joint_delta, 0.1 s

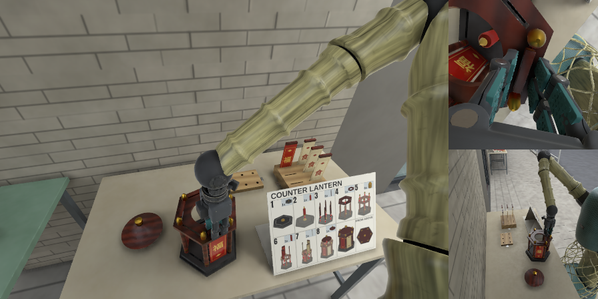R joints 135 30 45 141 -76 -51 -15, 449 -84 232, 0 0 -100, -97 -25 0, 26. Torso joints 681. Base. Head -15 37. Camera 134 -23 763, 77 -21 -61, -26 -97 0

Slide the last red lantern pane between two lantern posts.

R506506507500512492493500 B500500500
